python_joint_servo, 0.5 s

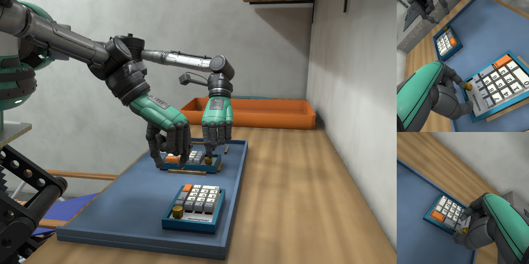R joints 122 59 -124 129 -127 71 -86, 471 -197 116, 0 0 -100, 97 -26 0, 15, tips 15 26 125, 15 68 126, 7 44 74, -10 40 66, -21 40 59. L joints 89 19 -89 56 116 -71 -73, 569 24 65, 2 6 -100, 24 97 6, 17, tips 15 -24 124, 15 -68 125, 6 -43 74, -10 -40 66, -21 -39 60. Torso joints 234. Base. Camera 498 -824 347, 4 96 -27, 100 -5 -1
right.servo_j([2.136, 1.023, -2.165, 2.247, -2.215, 1.234, -1.507])
right.gripper.move(0.015)
right.move_thumb(0.015, 0.026, 0.125)
right.move_index(0.015, 0.068, 0.126)
right.move_middle(0.007, 0.044, 0.074)
right.move_ring(-0.010, 0.040, 0.066)
right.move_little(-0.021, 0.040, 0.059)
left.servo_j([1.546, 0.325, -1.557, 0.980, 2.025, -1.245, -1.282])
left.gripper.move(0.017)
left.move_thumb(0.015, -0.024, 0.124)
left.move_index(0.015, -0.068, 0.125)
left.move_middle(0.006, -0.043, 0.074)
left.move_ring(-0.010, -0.040, 0.066)
left.move_little(-0.021, -0.039, 0.060)
torso.move(0.234)
base.move(0.000, 0.000, 0.000)

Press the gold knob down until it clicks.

right.servo_j([2.135, 1.020, -2.165, 2.241, -2.212, 1.232, -1.510])
right.gripper.move(0.016)
right.move_thumb(0.015, 0.024, 0.125)
right.move_index(0.015, 0.070, 0.125)
right.move_middle(0.007, 0.044, 0.073)
left.servo_j([1.536, 0.319, -1.574, 0.968, 2.023, -1.233, -1.294])
left.gripper.move(0.020)
left.move_thumb(0.015, -0.022, 0.124)
left.move_index(0.015, -0.075, 0.126)
